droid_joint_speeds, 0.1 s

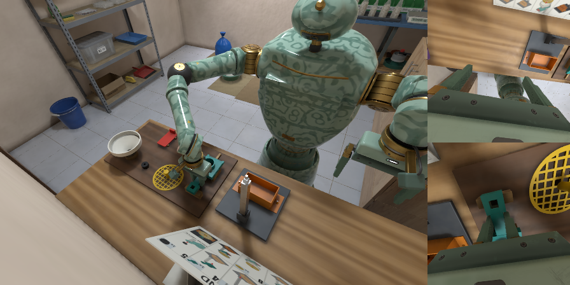R joints 111 32 -111 87 -108 86 23, 581 -182 51, -1 0 -100, 8 -100 0, 23. L joints 148 51 -112 105 159 -119 91, 481 264 301, 0 0 -100, 0 -100 0, 110. Torso joints 196. Base. Camera 869 161 719, -52 -45 -72, -60 80 -7

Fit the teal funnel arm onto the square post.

[0.30, 0.01, 0.05, 0.06, 0.11, 0.29, -0.11, 0.86, -0.01, 0.00, 0.00, -0.01, 0.00, 0.00, -0.01, 0.00, 0.000, 0.000, 0.000, 0.00]
